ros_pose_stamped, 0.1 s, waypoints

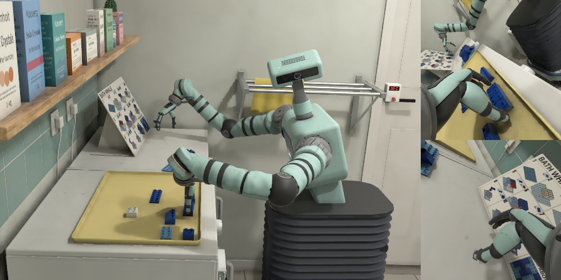R 639 -413 927, -1 0 -100, 86 51 -1, 64, tips 13 1 104, 18 78 105, 3 78 105. L 515 314 881, 0 0 -100, 5 100 0, 48, tips 13 2 105, 13 -80 105, 5 -37 62. Base. Camera 497 1695 1527, -3 -95 -30, -100 2 4
right_pose: {position: {x: 0.6395, y: -0.4133, z: 0.9266}, orientation: {x: -0.495, y: -0.869, z: 0.002, w: 0.003}}
right_gripper: {position: 0.0641}
right_thumb: {thumb_x: 0.0130, thumb_y: 0.0008, thumb_z: 0.1041}
right_index: {index_x: 0.0181, index_y: 0.0775, index_z: 0.1055}
right_middle: {middle_x: 0.0033, middle_y: 0.0776, middle_z: 0.1052}
left_pose: {position: {x: 0.5148, y: 0.3138, z: 0.8810}, orientation: {x: -0.027, y: -1.000, z: -0.002, w: 0.002}}
left_gripper: {position: 0.0476}
left_thumb: {thumb_x: 0.0129, thumb_y: 0.0021, thumb_z: 0.1049}
left_index: {index_x: 0.0129, index_y: -0.0796, index_z: 0.1054}
left_middle: {middle_x: 0.0055, middle_y: -0.0366, middle_z: 0.0620}
base: {forward: 0.0000, left: 0.0000, turn_left: 0.000}

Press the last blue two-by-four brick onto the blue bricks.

right_pose: {position: {x: 0.6396, y: -0.4140, z: 0.9262}, orientation: {x: -0.495, y: -0.869, z: 0.002, w: 0.003}}
right_gripper: {position: 0.0643}
right_thumb: {thumb_x: 0.0123, thumb_y: 0.0003, thumb_z: 0.1039}
right_middle: {middle_x: 0.0033, middle_y: 0.0775, middle_z: 0.1051}
left_pose: {position: {x: 0.5150, y: 0.3139, z: 0.8758}, orientation: {x: -0.023, y: -1.000, z: 0.001, w: -0.001}}
left_gripper: {position: 0.0440}
left_thumb: {thumb_x: 0.0129, thumb_y: -0.0019, thumb_z: 0.1049}
left_index: {index_x: 0.0130, index_y: -0.0756, index_z: 0.1054}
left_middle: {middle_x: 0.0055, middle_y: -0.0367, middle_z: 0.0618}
base: {forward: 0.0000, left: -0.0003, turn_left: 0.000}
